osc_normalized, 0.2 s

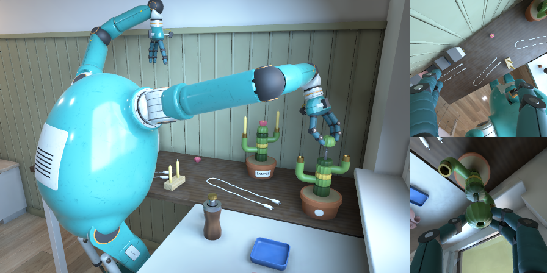R 454 -611 1016, -6 -43 -90, 93 -35 10, 37, tips 0 -27 145, 12 29 147, -12 25 146. L 400 186 1256, 0 0 -100, -28 -96 0, 126, tips 0 75 145, 12 -74 147, -12 -74 147. Base. Camera -512 -925 1319, 71 64 -30, 67 -75 -1

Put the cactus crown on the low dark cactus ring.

[0.001, -0.001, -0.030, 0.000, 0.000, 0.000, 0.65, 0.000, 0.000, 0.000, 0.000, 0.000, 0.000, 0.000, 0.000, 0.000, 0.000, 0.000, 0.000, 0.000, 0.000, 0.000, -1.00, 0.000, 0.000, 0.000, 0.000, 0.000, 0.000, 0.000, 0.000, 0.000, 0.000, 0.000, 0.000]
